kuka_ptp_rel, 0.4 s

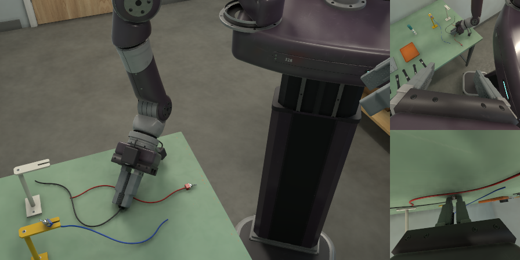R joints 61 54 73 64 -48 -61 -10, 344 -400 919, 80 -10 -59, 13 99 0, 12. L joints 1 -7 26 140 74 45 13, 274 41 1248, 9 -68 -73, -97 10 -21, 94. Torso joints 931. Camera 864 -91 1638, -72 -20 -66, -26 97 0

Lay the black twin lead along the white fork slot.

R: PTP_REL {A1 -1.68, A2 -9.20, A3 4.72, A4 4.86, A5 5.81, A6 -1.22, A7 -11.53}
R: GRIP(0.0)
